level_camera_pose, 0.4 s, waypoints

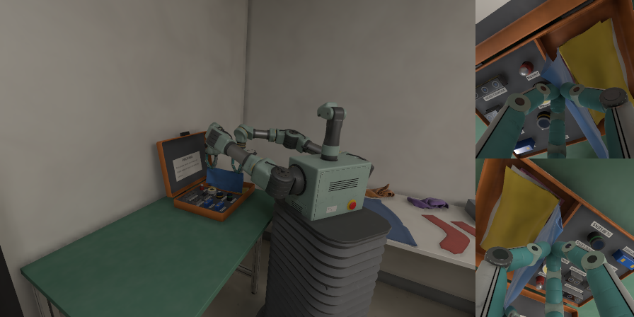R 17 443 1230, -7 100 3, -39 0 -92, 0, tips 0 -14 145, 6 1 147, -4 1 147. L -149 446 1301, -10 99 4, 39 0 92, 2, tips 0 16 144, 4 1 147, -6 1 147. Base. Camera 622, 1 28 96, 100 -4 0
R504611558493600503461500408000t500500500i500500500m500500500 L463611575490599504539500592002t500500500i500500500m500500500 B500500500

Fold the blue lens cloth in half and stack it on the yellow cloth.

R505614559494600503460500408010t500511495i478490485m520490486 L464614577490599504540500592014t500490495i479509484m522508485
